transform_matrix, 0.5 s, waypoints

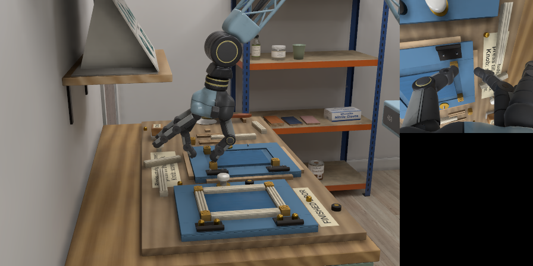R 729 98 83, 18 -2 -98, 98 -3 18, 34, tips 0 -30 176, 30 125 157, 0 28 178, -30 124 157. Base. Camera 743 1292 507, 0 -95 -30, -100 1 -1
matrix: 0.032 0.983 0.182 0.729 0.999 -0.029 -0.015 0.098 -0.010 0.183 -0.983 0.083; gripper: 0.034; thumb: 0.000 -0.030 0.176; index: 0.030 0.125 0.157; middle: 0.000 0.028 0.178; ring: -0.030 0.124 0.157
base: 0.000 0.000 0.000

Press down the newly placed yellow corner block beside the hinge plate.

matrix: 0.034 0.982 0.187 0.726 0.999 -0.032 -0.013 0.098 -0.007 0.187 -0.982 0.063; gripper: 0.036; thumb: 0.000 -0.031 0.176
